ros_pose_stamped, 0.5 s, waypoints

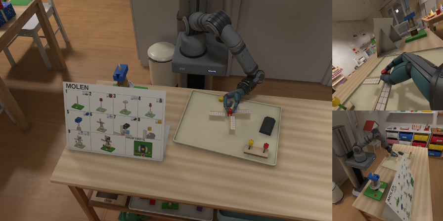R 476 212 76, 96 1 -30, 1 -100 0, 2, tips 13 29 104, 13 52 105, 6 37 58. Base. Camera 1363 127 1055, -65 -15 -75, -17 98 -5
pose: {position: {x: 0.4764, y: 0.2124, z: 0.0759}, orientation: {x: -0.805, y: -0.004, z: -0.593, w: 0.003}}
gripper: {position: 0.0024}
thumb: {thumb_x: 0.0128, thumb_y: 0.0294, thumb_z: 0.1041}
index: {index_x: 0.0132, index_y: 0.0519, index_z: 0.1051}
middle: {middle_x: 0.0056, middle_y: 0.0369, middle_z: 0.0578}
base: {forward: 0.0000, left: 0.0000, turn_left: 0.000}

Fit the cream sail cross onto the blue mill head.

pose: {position: {x: 0.4847, y: 0.0971, z: 0.1271}, orientation: {x: -0.897, y: -0.027, z: -0.440, w: 0.012}}
gripper: {position: 0.0000}
thumb: {thumb_x: 0.0142, thumb_y: 0.0450, thumb_z: 0.0978}
index: {index_x: 0.0149, index_y: 0.0369, index_z: 0.0993}
middle: {middle_x: 0.0056, middle_y: 0.0369, middle_z: 0.0542}
base: {forward: -0.0001, left: 0.0000, turn_left: 0.000}
